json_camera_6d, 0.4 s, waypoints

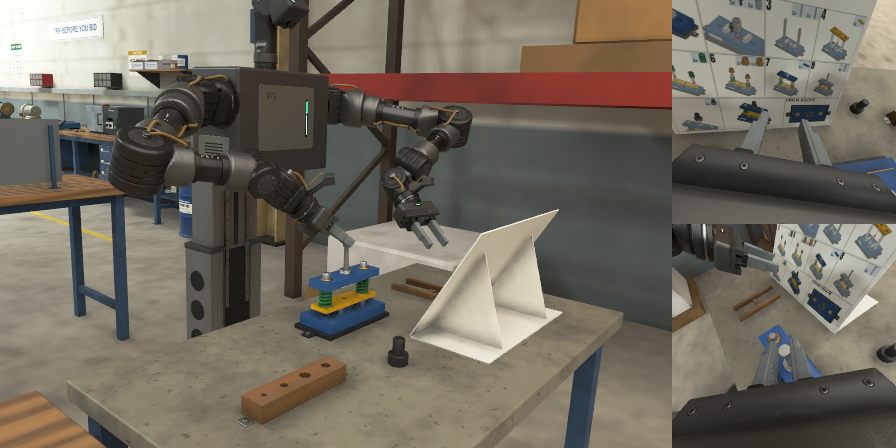R 23 37 1322, 70 55 45, 41 21 -89, 17. L 248 44 1433, 44 72 -54, -83 9 -55, 42. Camera 506, 4 -98 -21
{"right": {"position": [0.023, 0.037, 1.322], "rotation": [0.580, -0.810, 0.083, 0.414, 0.205, -0.887], "gripper": 0.017}, "left": {"position": [0.248, 0.044, 1.433], "rotation": [0.350, -0.687, -0.637, -0.829, 0.089, -0.552], "gripper": 0.042}}

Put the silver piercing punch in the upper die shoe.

{"right": {"position": [0.023, 0.047, 1.325], "rotation": [0.579, -0.811, 0.084, 0.414, 0.204, -0.887], "gripper": 0.008}, "left": {"position": [0.249, 0.044, 1.433], "rotation": [0.350, -0.687, -0.637, -0.829, 0.089, -0.552], "gripper": 0.042}}
